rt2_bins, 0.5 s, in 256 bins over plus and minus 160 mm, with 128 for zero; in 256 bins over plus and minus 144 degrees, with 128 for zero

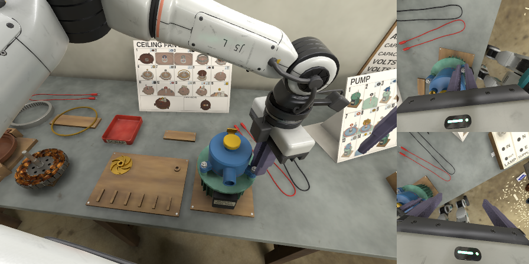R 380 -280 308, 0 0 -100, -50 -86 0, 128. L 405 -61 181, 0 0 -100, -88 -47 1, 12. Base. Head 15 48. Camera 146 21 561, 65 17 -74, 26 -97 0

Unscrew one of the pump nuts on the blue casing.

0 128 128 128 128 128 128 0 129 128 128 128 128 135 201 128 128 128 128 128
